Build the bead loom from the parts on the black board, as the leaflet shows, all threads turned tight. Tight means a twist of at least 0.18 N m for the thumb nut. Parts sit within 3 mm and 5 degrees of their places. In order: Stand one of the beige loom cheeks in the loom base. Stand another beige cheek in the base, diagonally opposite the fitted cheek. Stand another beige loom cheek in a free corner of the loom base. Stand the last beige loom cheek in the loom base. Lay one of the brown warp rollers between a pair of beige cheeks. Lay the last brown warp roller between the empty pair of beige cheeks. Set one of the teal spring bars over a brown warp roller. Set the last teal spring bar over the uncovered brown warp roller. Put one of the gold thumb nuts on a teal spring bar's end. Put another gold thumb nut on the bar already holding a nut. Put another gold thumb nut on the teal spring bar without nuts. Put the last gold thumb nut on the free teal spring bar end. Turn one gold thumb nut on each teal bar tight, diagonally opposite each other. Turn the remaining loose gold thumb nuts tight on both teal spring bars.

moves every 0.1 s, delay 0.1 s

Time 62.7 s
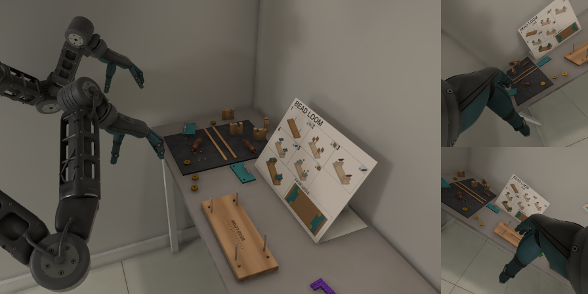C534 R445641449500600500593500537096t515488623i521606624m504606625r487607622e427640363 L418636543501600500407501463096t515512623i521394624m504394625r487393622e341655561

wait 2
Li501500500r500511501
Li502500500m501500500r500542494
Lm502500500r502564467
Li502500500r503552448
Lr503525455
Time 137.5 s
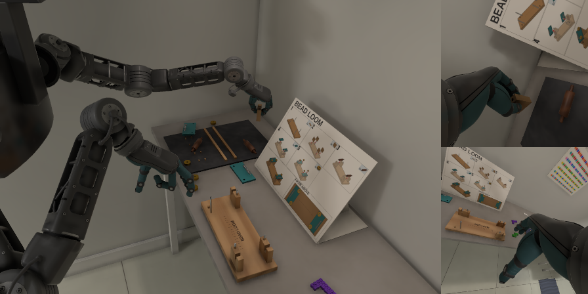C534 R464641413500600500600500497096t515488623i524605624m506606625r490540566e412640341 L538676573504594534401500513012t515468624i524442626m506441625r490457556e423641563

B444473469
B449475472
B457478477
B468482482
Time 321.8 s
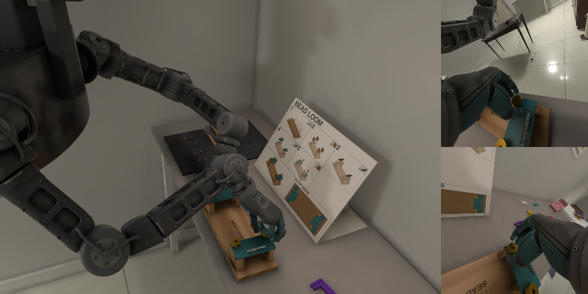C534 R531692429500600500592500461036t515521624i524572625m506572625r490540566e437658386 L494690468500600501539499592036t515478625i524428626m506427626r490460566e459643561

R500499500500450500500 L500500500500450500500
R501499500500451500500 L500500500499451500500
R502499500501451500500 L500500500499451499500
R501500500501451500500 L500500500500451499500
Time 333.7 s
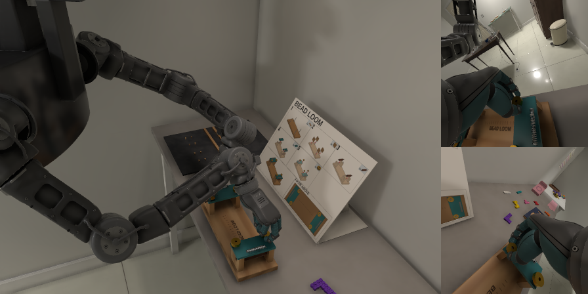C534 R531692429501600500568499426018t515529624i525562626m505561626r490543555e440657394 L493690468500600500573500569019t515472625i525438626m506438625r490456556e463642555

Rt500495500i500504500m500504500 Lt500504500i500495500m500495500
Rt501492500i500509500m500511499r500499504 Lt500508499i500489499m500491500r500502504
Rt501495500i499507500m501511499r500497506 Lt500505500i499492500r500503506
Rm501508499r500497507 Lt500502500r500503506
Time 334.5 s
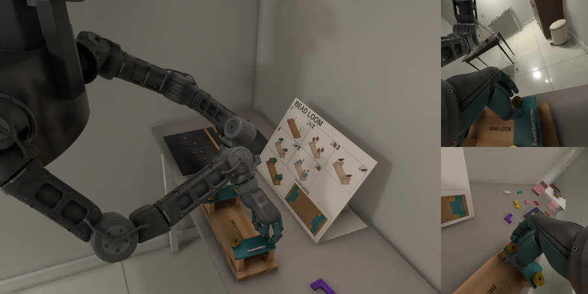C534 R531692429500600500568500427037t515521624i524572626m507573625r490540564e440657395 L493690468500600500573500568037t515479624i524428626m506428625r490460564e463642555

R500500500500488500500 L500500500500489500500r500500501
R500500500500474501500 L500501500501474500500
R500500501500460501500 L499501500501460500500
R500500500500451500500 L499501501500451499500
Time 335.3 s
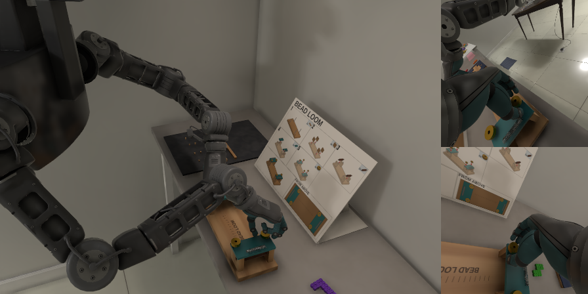C534 R531692429500600499599500516036t515522624i524572626m507572625r490540566e434654371 L493690468500600501484499599036t515479624i524428626m506428625r490460566e450645572

R501500500501452500500 L500500500500452499500
R501499499501452500500 L500500500500451500500
R501499499500452500500 L501500499500451499500
R502499500500451500500 L501500500501451499500
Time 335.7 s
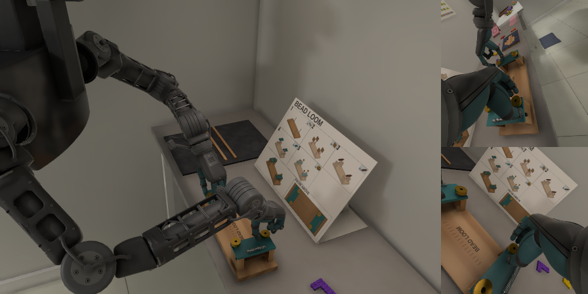C534 R531692429500600499572501569036t515522624i524572626m507572625r490540566e437649368 L493690468499600500431500572036t515479624i524428626m506428625r490460566e445650571

R502500501500450500500 L501500501501450500500
R502499500501454500500 L501500501501454500500
R501498500501464500500 L500500500501463500500
R500499500500476500500 L499500500501476500500
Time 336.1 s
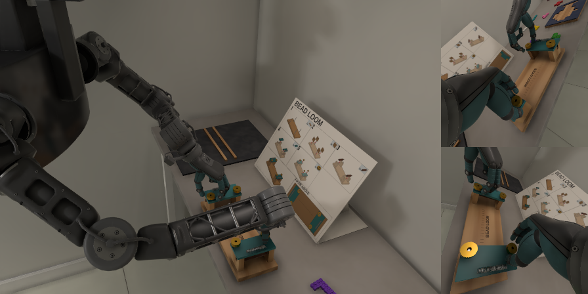C534 R532692429500600500512500599036t515522624i524572626m507572625r490540566e448641377 L493690468500600499401500512036t515479624i524428626m506428625r490460566e442662557

R499500500499487500500 L499501501501487500500
R500501500499495500500 L500501501501495500500
R500501500 L500501500501498500500
R500500500500500500500
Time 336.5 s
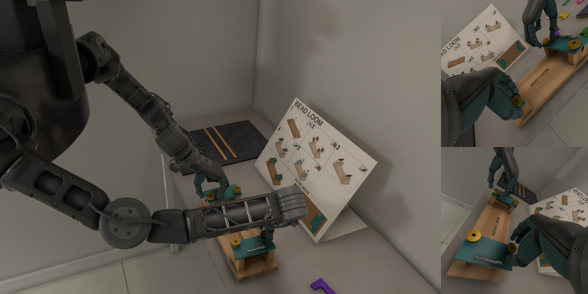C534 R532692429500600500488500599036t515522624i524572626m507572625r490540566e453636384 L493690468500600499401500488036t515479624i524428626m506428625r490460566e441666550

hold
L500500500
Rt500505500i500494500m500495500 Lt500495500i500507499m500504500
L501500499
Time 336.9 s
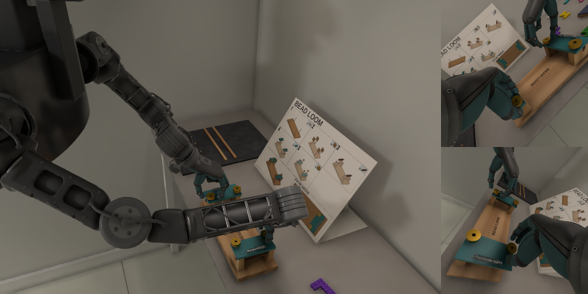C534 R532692430500600500488500599035t515522624i524572626m507572625r490540566e453636384 L493690468500600500401500487036t515479624i524428626m506428625r490460566e441666550

Ri500494500m500495500 Li500506500m500504500
Rt500504500i500494500m500495500 L501499499500501500500t500496500i500504500m500504500
Rt500504500i500494500m500495500 Lt500496500i500504500m500504500
Rt500499500i500494500m500495500 L500500500t500496500i500505500m500504500
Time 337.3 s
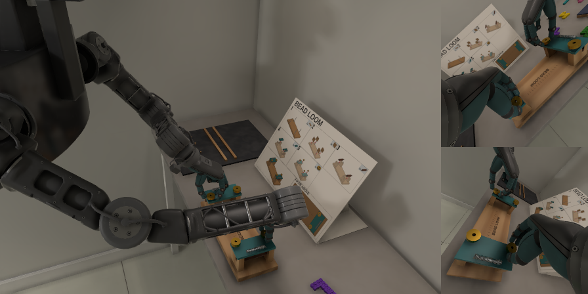C534 R532692429500600500488500599023t515527624i524564626m507566625r490540566e453636384 L494690468500600500401500488024t515473624i524436625m506433625r490460566e441666550

Ri500499500m500495500 Lt500501500i500505500m500504500
Rm500495500 Li500499500m500504500
R500501500500505500500m500495500 L500500500500505500500m500502500
R499501500500515500500t500505499i499494499m500498499 L499501500500515500500t500492498i499504499
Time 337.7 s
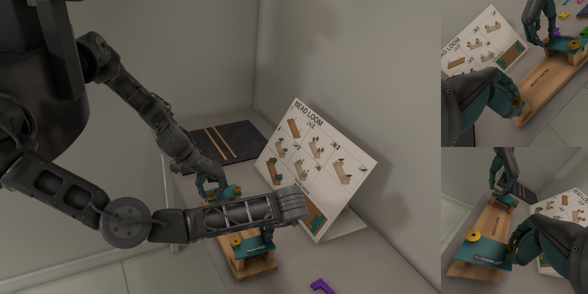C534 R532692430500600500491500600022t515525624i524563626m507560626r490540566e453637383 L494690468500600500400500491022t515474625i524437625m506437625r490460566e442665550

R499501499500527500500t500511498i499492498m499497498r500501498 L499501500500527501500t501487497i499507498m500503498r500500497
R499501499500539500500t501515497i499491498m499495497r500500497 L499501500500539501500t500491498i500505499m500502499e505478538
R499501499500547500500t503515496i499491497m499494497 L500500500500546501500t500492499i499505499m500503499
R499501500500549500500m500494497r500500497 L500500501499548501500t500490498i499505499m500504499r500500497
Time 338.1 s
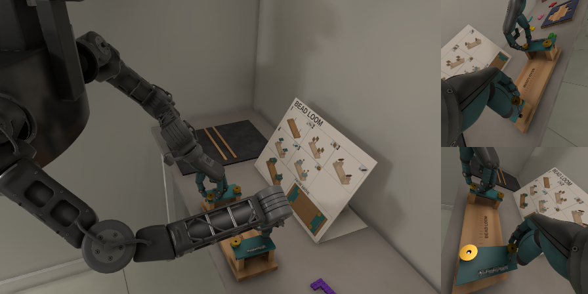C534 R532692429500600499540501591018t513528624i524561626m506560625r490540563e443645372 L494690468500600501409499540020t516472624i524438625m506437625r490460563e443657564

R498501500501548500500i498491497r500500497 L500501500499548501500t500488497i499507498m500505498
R498500501501547499500t504513497 L500501501499548501500t500486497r500500497
R498500501500548499500t505513497r500501497 L500501500499548501500t500485496i499508498m500506498r500499497
R498501501500548500500 L500501501499548501500
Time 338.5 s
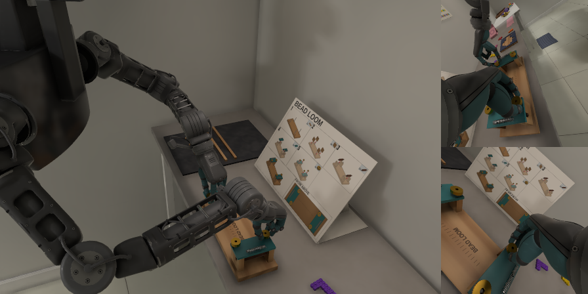C534 R532692429500600500585500553018t513528624i524561626m506561625r490540560e437649367 L493690468500600501448499585019t516472625i524439625m506438625r490459560e446649571

R498500502501548500500 L500501501499548501500r500499497
R498500502500549500500t506513497r500501497 L500500500499549501500i498508497
R498500502500550500500 L500500500500550501500
R499500502500550500500 L501500500500550501500r500499499
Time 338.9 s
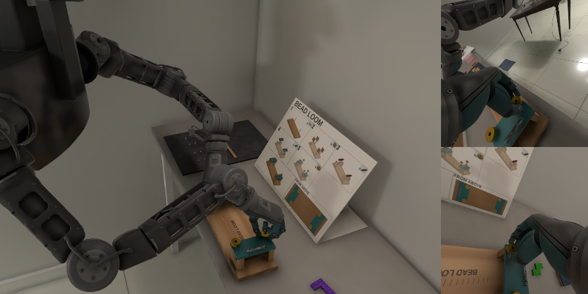C534 R531692429500600500599500486018t514528624i524562626m506561625r490542557e435655375 L493690468500600500514500599019t516472625i524439626m507437625r490458557e454643570

R499500503500547500500e514501541 L501500499499547501500
R499499503499539500500 L501500499499539500500
R499499503499527500500 L501500499500527500500
R499500503500514500500 L500500500501514500500
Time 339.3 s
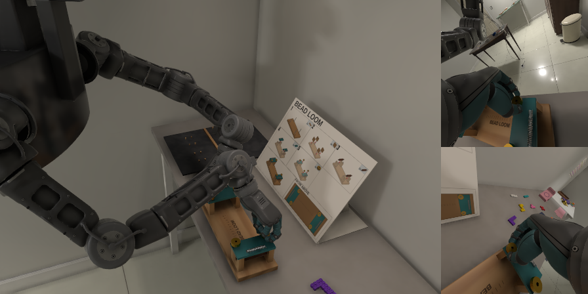C534 R531692429500600500574500432018t515528624i524562626m506561625r490542556e439657390 L493690468500600499568500574019t517472625i524438626m507438625r490457556e462642558

Ri498489496r500501500
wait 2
Rt503508498i498493498m500496499 Lt499491498i499506499m500503499
R500499503t501502500i499498500m500499500 Lt500498500i500501500m500501500
Rt500498500i500502500m500502500 Lt500502500i500499500m500498500
Rt500496500i500503500m500503500 Lt500503500i500496500m500496500
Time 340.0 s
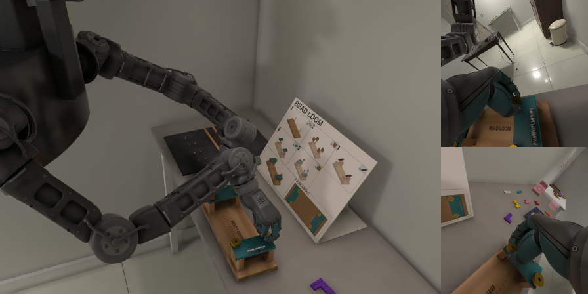C534 R531692429500600500568500427020t515528624i524563626m506561626r490543556e440657393 L493690468500600500573500568020t517473625i524437626m507437625r490457556e464641555

Rt500493499i500508499m500508499r500499501 Lt499506500i500492500m500493500r500500501
Rt500493500i500510499m500511499r500498505 Lt499507499i500490499m500492500r500501505
Rt500497500i499507499m500510499r500499505 L500500500t499504500i500493500
Ri499502500m500504501r500499505 Lt499501500i500497500r500501505
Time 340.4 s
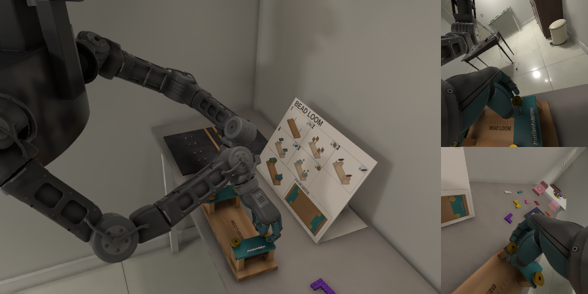C534 R531692429500600500568500427033t515522624i524570626m506569625r490542557e441657394 L493690468500600500573500568032t516478625i524430626m507431625r490458557e464641555

R500500499500498500500r500499505 L500500500500499500500r500501505
R500500500500493500500i500499500m500498500r500499505 L500500500500493500500i499501500r500501505
R500501500500484500500 L500500500500483500500
R500501500500468500500m500499500 L499501500500468500500
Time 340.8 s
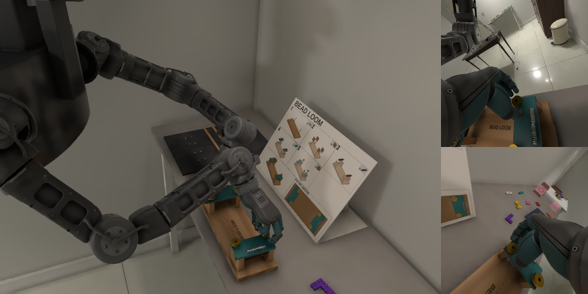C534 R531692429500600500573500432036t515521624i524572625m506573625r490540565e440657391 L494690467500600500568500573036t515479625i524428626m507428625r490459565e462642557

R500501499500456500500e488499459 L499501501500456500500
R500500500500450500500 L499501501500450500500
R501500500500449500500 L500500500500450499500
R501500500500450500500 L500499500500451499500
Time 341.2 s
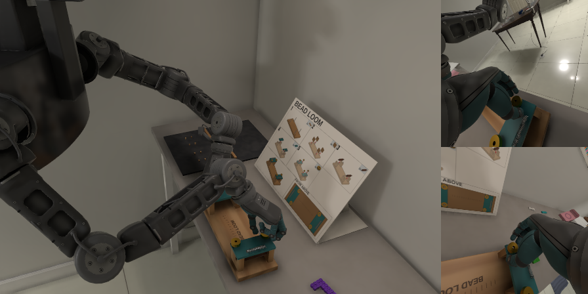C534 R531692429500600500599500487036t515521624i524572625m506572625r490540566e435656375 L493691468500600501512499599036t515479625i523428626m507428625r490459566e453643570

R501499500500451500500 L500499500500452500500e477516510
R501499500501453500500 L500500500500452500500
R501499499501454500500 L500501500500453500500
R501500499501454500500 L501500500500453499500
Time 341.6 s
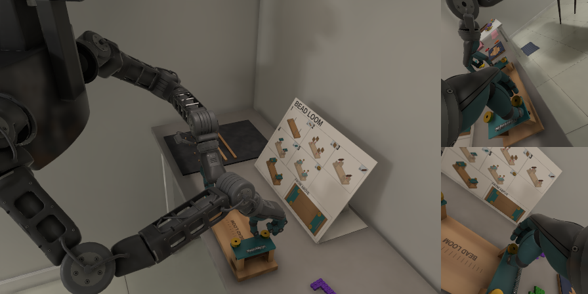C534 R531692430500600499589501547036t515521624i524572625m506572626r490541566e436651368 L493690468499600501454499589036t515479625i523428626m507428625r490459566e447648572

R501499500500454500500 L501500500500453499500
R501499500500452500500 L501500500501452499500
R501499500500450500500 L501500500501451499500
R502499500500456500500 L500500500501457499500
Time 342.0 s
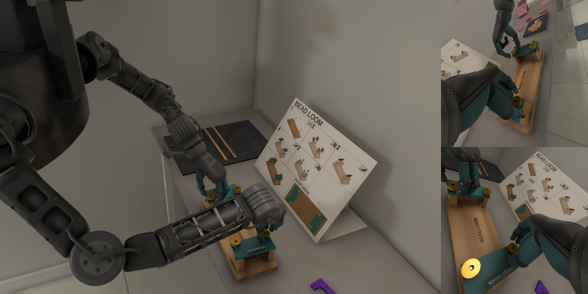C534 R531692429500600499541501591036t515521624i524572625m506572626r490541566e443644371 L493690468500600499409500541036t515479625i523428626m507428625r490459566e442658564

R501499501500466500500 L500500500501466500500
R500500501500479500500 L499500501501478500500
R500500500500489500500 L499501500501489500500
L499501500501496500500
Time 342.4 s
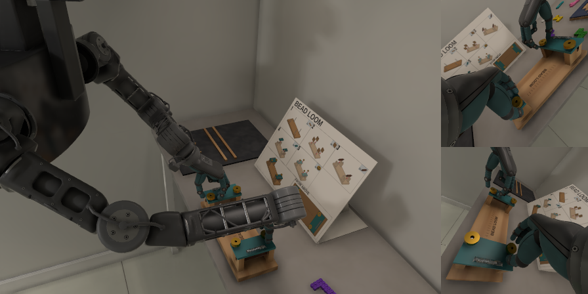C534 R532692430500600500490500600036t515521624i524572625m506572626r490541566e453636383 L494690468500600499401500490036t515479625i523428626m507428625r490459566e440667550

hold
hold
Rt500504500i500495500m500495500 Lt500494500i500506500m500505500
R499501499
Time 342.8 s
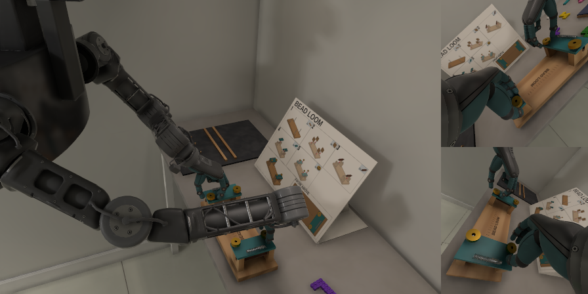C534 R532692430500600500488500599034t515522624i524571625m506571626r490541566e453636383 L493690468500600500401500488034t515478625i523429626m507429625r490459566e440667549

Rm500494500 Lt500494500i500507500m500505500
Rt500503500i500495500m500494500 L500500499t500495500i500507500m500505500
Rt500503500m500494500 Lt500495500i500506500m500505500
Rt500503500i500495500m500494499 Lt500500499m500505500
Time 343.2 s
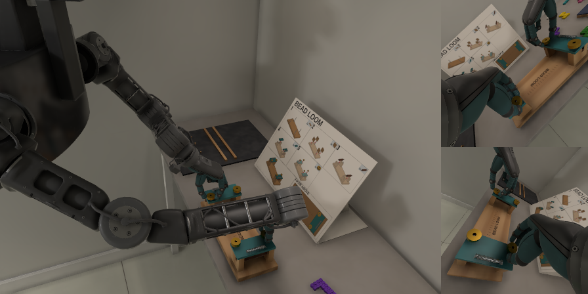C534 R531692429500600500488500599024t515526624i524566625m506564626r490541566e453636383 L493690468500600500401500488022t515472625i523436626m507435625r490459566e440667549

Rt500504500i500495500m500494499 Lt500500499i500501499m500503500
R500500500500501500500t500501500i500499500m500498499 L500501500500502500500t500492498i500505498m500502499
R500500500500510500500t501507498i499497498m500496498r500500498 L499501500500510501500t501486497i499507498m499504498r500500497
R499500499500521500500t501513496i499495498m500494497r500500497 L499500500500521501500t501484496i499508498m499504498
R499501500500534500500t501514496i499494498 L500500500500534500500m500505498
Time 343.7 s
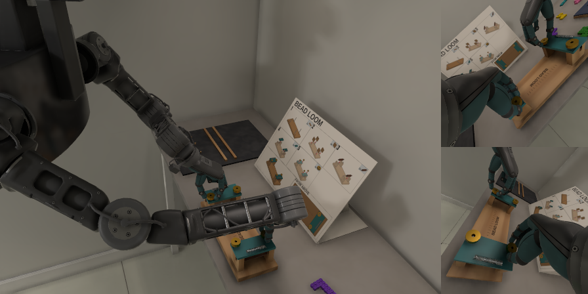C534 R532692429500600500498500600020t515528624i524563625m506562625r490541565e450639379 L493690468500600500400500498019t515471624i524438626m506437625r490459564e440665553

R499500500500543500500i499493498m499493497r500500497 L500501500500544500500t501485496i499508497m500506497r500500497e506475541
R499500501500548500500r500500497 L500501501499548501500t501484496
R499500501501548499500t503512497e474520482 L500500500499548501500r500500497
R498500501501548499500r500500497 L500500500499547501500i498508498r500499497
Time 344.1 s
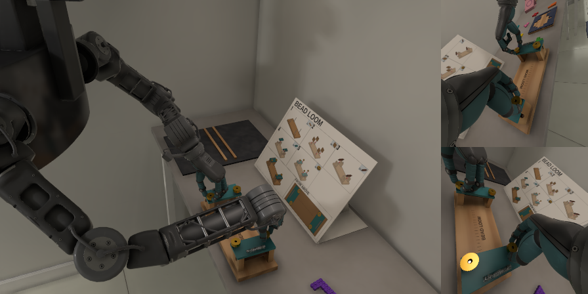C534 R532692429499600499548501588018t514529624i524563625m506561625r490541562e442645370 L493691468500600501413499549018t516471624i524439625m506437625r490459561e442657565

R498500501501548499500e483520502 L500500500499548501500
R499500501500548500500 L501501500499548501500m500506498r500499497
R499500501500549500500t504513497r500501497 L501501500499549501500
R499500501500550500500 L501500500499550501500
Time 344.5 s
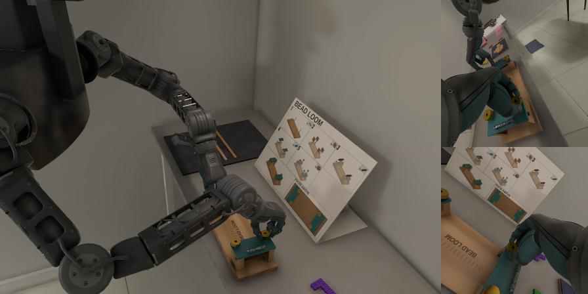C534 R531692429500600500596500529018t513529624i524563625m505561625r490541559e434654371 L493690468500600501471499596018t516471625i524438626m506437624r490458558e450645572

R499500502500550500500 L501500500499550501500t500484495m500505498r500499499
R499500502500550500500t504512497r500501499e511506536 L500500499499550501500
R499499501500550500500 L500500499500550500500
R499499501499542500500 L501500499500543500500
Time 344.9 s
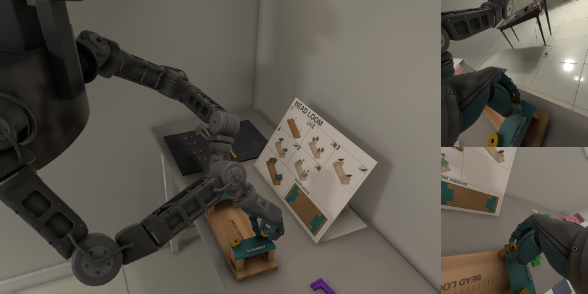C534 R531692429500600501591500459018t514529624i524563625m505561625r490542556e437658385 L493690468500600500541500591018t516471625i524438626m506437625r490457556e459643562

R500499502499532500500e512495530 L501500499500532501500
R500499502499519500500 L500500498500519501500
L500500498
Lt498485496
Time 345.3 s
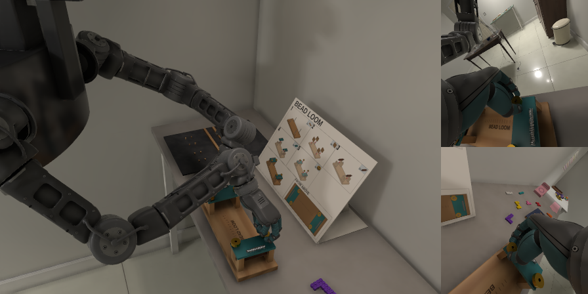C534 R531692429501600500568500427018t515529624i524563625m505561625r490542556e440657393 L493690468499600500573501568018t516471624i524438626m506437625r490457556e463642555

hold
Rt503510497m500494498r500501500 Lt498487497i499508498m500504499
Rt501504499i499497499m500498499 Lt499494498i500503499m500502499
Rt500499500i500501500m500501500r500499500 Lt501500500i500499500m500499500
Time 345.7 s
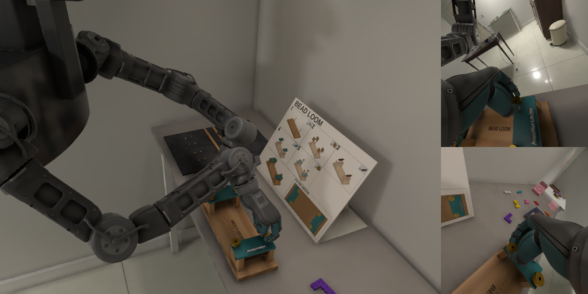C534 R531692429500600500568499427018t515529624i524563625m505561625r490543556e440657393 L493690468499600500573501568019t516471625i524438626m506437625r490457556e464642555

Rt500497500i500503500m500503500r500499500 Lt500503500i499497500m500497500
Rt500495500i500505500m500504500 Lt500504500i499495500m500495500
Rt500493500i500507500m500509500r500499504 Lt499508499i500489499m500492500r500501503
Rt500495500m501510499r500499505 L500500500i500491499m500494500r500501505
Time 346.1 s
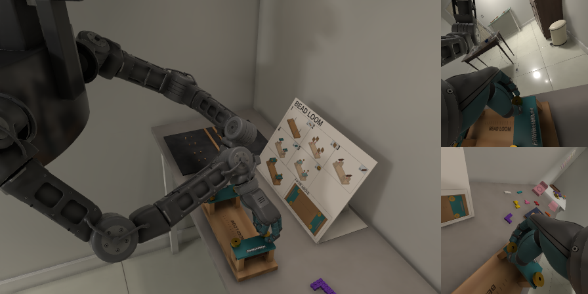C534 R531692429500600500568500427026t514525624i524567625m505566625r490542556e441656394 L493690467500600500573501568026t516475625i524434626m506433625r490457556e464642554

Rm501506500r500499508 Lt499503500i500495500r500501505
Rm501501500 Lr500501505
R500500499500495500500r500499504 L500500500500495500500t499498500i500501500r500501505
R500500500500489500500r500500502 L500500500500488500500
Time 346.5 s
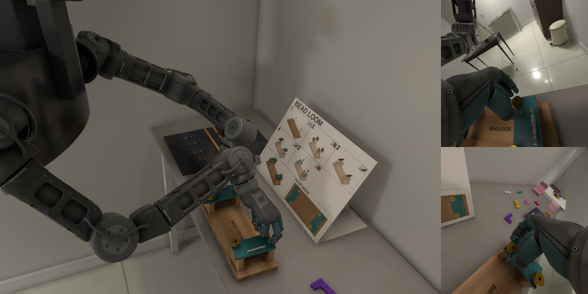C534 R531692429500600500569500427036t514521624i524572625m506573625r490541564e440657393 L493690467499600500573500569037t515480624i524427626m506428625r490459563e463642555

R500501500500475500500 L500501501500474499500
R500501500500460501500r500500501 L499501501501460499500
R499501499500451501500e487497456 L499501501501452500500
R500500499500449500500 L499500500500450500500
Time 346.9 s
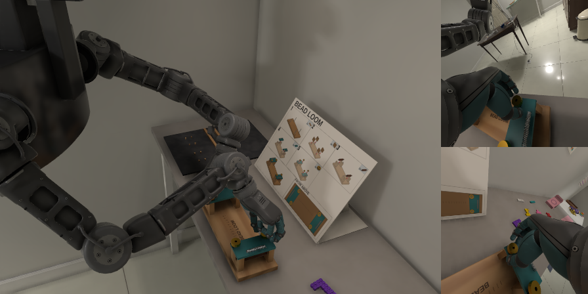C534 R531692429499600500593500462036t514521624i524572625m507572625r490540566e436657381 L493691468500600501537499593035t515478624i524428625m506428625r490459566e456643565

R501500500500450500500 L501500500499450499500
R501500501501451500500 L500500500499451499500
R501500500501451500500 L499500500500452500500
R501499498501451500500 L500499499500452500500
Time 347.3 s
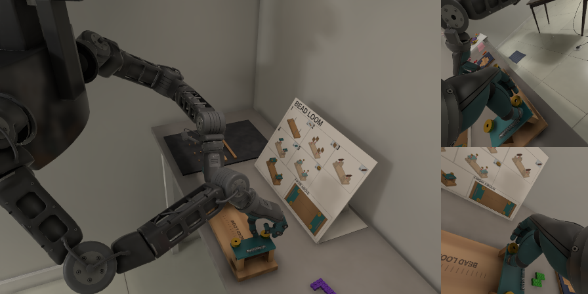C534 R531693430499600499597501524036t514521624i524572625m507572625r490540566e435653371 L493691468500600500476500597035t515478624i524428625m506428625r490459566e450644572

R501499499501452500500 L501499499500452499500
R502499500501453500500 L501500500500452499500
R501499500500453500500 L501500501501452499500
R502499500500451500500 L501500501501451499500
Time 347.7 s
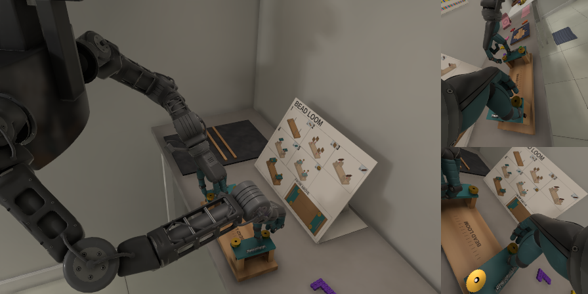C534 R531692429500600500553500585036t514521624i524572625m507572625r490540566e442645370 L493691468499600500415500553035t515478624i524428625m506428625r490459566e443656566

R501499500500454500500 L501500500501454499500
R501499501500463500500 L500500500501463500500
R500500500500475500500 L500500500501475500500
R500500500500486500500 L499501501501486500500
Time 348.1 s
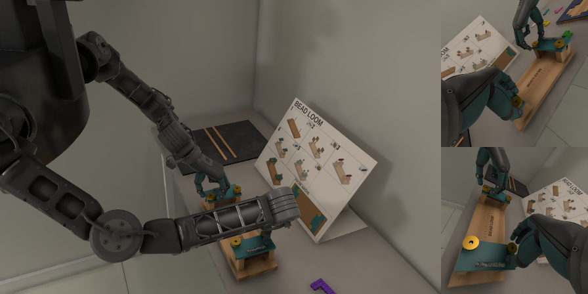C534 R532692429500600500501500600036t514521624i524572625m507572625r490540566e451638379 L494690468500600499400500502035t515478624i524428625m506428625r490459566e442664554

R500500500500494500500 L500501501501494500500
L500501500
hold
hold
